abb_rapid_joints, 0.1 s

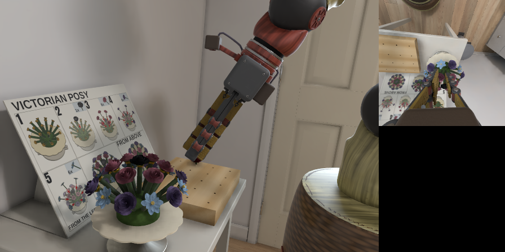R joints -28 -35 42 124 -33 26 -120, 412 128 220, 49 -1 -87, 8 100 3, 19. Torso joints 132. Base. Camera 368 641 390, 11 -96 -25, -99 -14 7
MoveAbsJ [-27.8,-35.0,41.8,124.4,-32.6,26.2,-120.5], vmax, fine, tool0;
g_MoveTo 18.6;
Set_torso [131.5];
Set_base [0.0,0.0,0.0];

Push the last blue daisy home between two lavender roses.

MoveAbsJ [-25.9,-31.0,37.3,122.0,-21.9,30.8,-123.2], vmax, fine, tool0;
g_MoveTo 55.9;
